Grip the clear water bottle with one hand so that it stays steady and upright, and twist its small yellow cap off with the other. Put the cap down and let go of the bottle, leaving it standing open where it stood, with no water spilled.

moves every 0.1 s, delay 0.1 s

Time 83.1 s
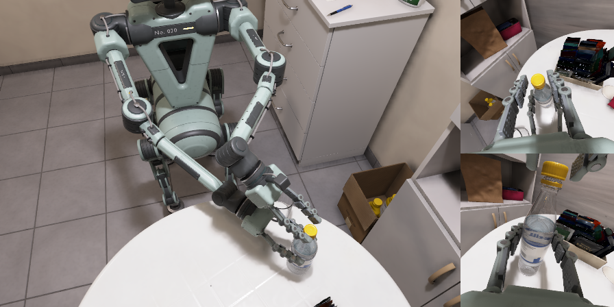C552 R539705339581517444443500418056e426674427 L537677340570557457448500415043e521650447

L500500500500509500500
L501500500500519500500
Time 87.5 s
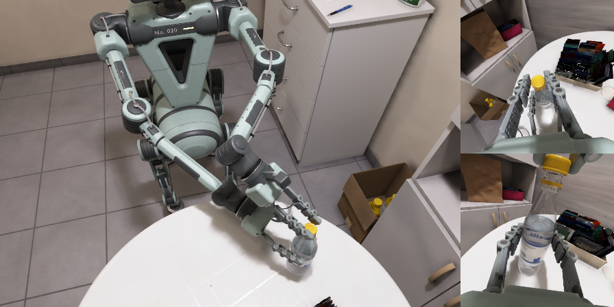C552 R539705339581517444443500418056e426675427 L537675340570557457448500415030e520649447

L499493500
L500486500
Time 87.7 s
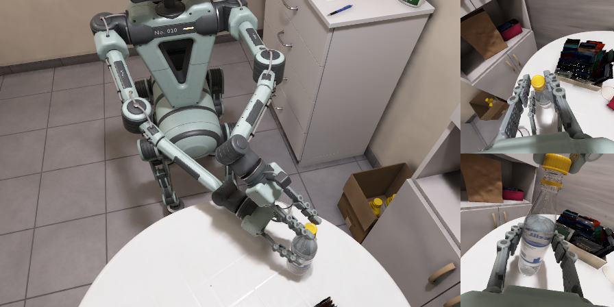C552 R539705339581517444443500418056e426675427 L537675340570557457448500415030e520648447

L503479501500501501500
L508477500500502500500
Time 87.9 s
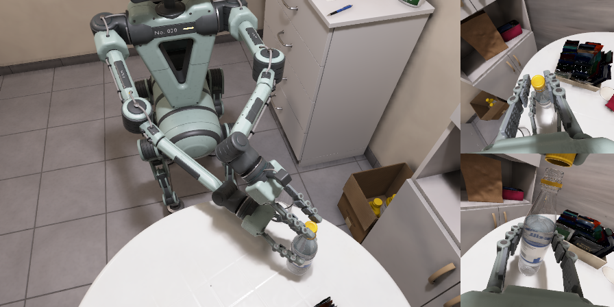C552 R539705339581517444443500418056e426674427 L537672340570557457448500415030e520647447

L517479500500506500500
L524485500500512500500
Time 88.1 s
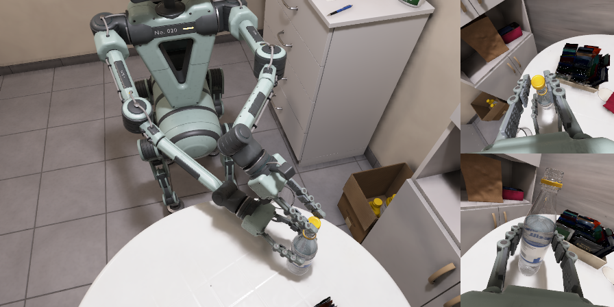C552 R539705339581517444443500418056e426674427 L539665340569557455445500416030e524643449

L530494500500516500500
L530500499500517500500
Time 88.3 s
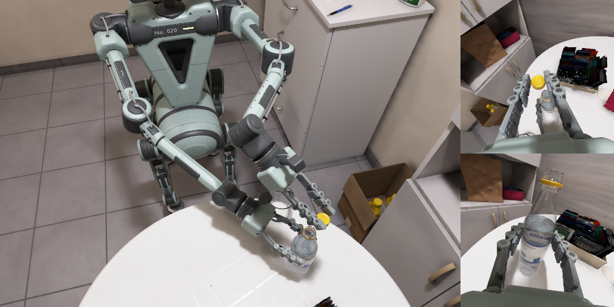C552 R539705339581517444443500418056e426674427 L546662340564557448437500422030e534643453

L529505500500518500500
L528510500500518501500
